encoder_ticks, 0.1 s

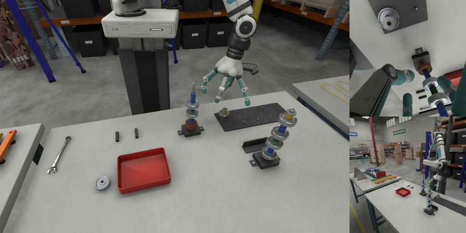R joints -60 44 102 -22 42 130, 374 410 146, 17 -21 -96, 58 -77 27, 68, tips 0 4 139, 110 -36 130, 36 50 147, -36 49 147, -110 -36 130. Torso joints 767. Base. Camera 999 274 575, -74 -6 -67, -7 100 -1
1370,2549,3203,1794,2528,3528,68,0,4,139,110,-36,130,36,50,147,-36,49,147,-110,-36,130,767,0,0,2048

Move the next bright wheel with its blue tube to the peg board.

1415,2491,3248,1786,2536,3488,68,0,4,139,111,-36,129,36,50,147,-36,49,147,-111,-36,129,767,0,0,2048
